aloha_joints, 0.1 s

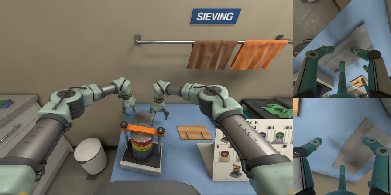R joints 91 7 -113 53 -97 85 109, 624 -66 874, -2 4 -100, 1 100 4, 112, tips 0 -64 147, 56 32 147, -55 32 147. L joints 89 14 -103 54 -104 83 6, 658 101 889, 9 -13 -99, 98 -15 10, 46, tips 0 31 147, 27 -16 147, -27 -15 147. Torso joints 371. Base. Head 0 36. Camera 116 0 1421, 81 0 -59, 0 -100 0
[1.546, 0.252, -1.798, 0.941, -1.818, 1.440, 0.097, 0.32, 0.000, 0.031, 0.147, 0.027, -0.016, 0.147, -0.027, -0.015, 0.147, 1.592, 0.129, -1.980, 0.926, -1.692, 1.477, 1.894, 0.79, 0.000, -0.064, 0.147, 0.056, 0.032, 0.147, -0.055, 0.032, 0.147, 0.371, 0.000, 0.000, 0.000, 0.001, 0.627]

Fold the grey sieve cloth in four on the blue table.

[1.549, 0.214, -1.844, 0.896, -1.808, 1.492, -0.108, 0.32, 0.000, 0.031, 0.147, 0.026, -0.015, 0.147, -0.027, -0.015, 0.147, 1.581, 0.086, -1.990, 0.847, -1.693, 1.493, 1.857, 0.84, 0.000, -0.069, 0.147, 0.060, 0.035, 0.147, -0.060, 0.035, 0.147, 0.371, 0.000, 0.000, 0.000, 0.001, 0.625]
